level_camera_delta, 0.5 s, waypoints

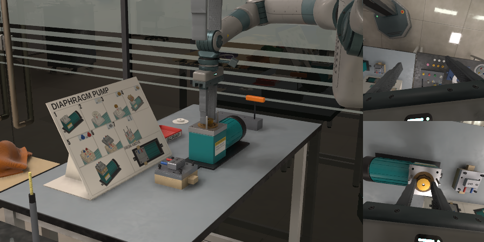R 88 490 1615, 0 100 0, -52 0 -86, 44. L 46 107 902, 0 100 0, -24 0 -97, 128. Base. Camera 640, 0 30 96, 100 0 0

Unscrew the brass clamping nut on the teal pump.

R500501500500645501500 L500500501 B500500500
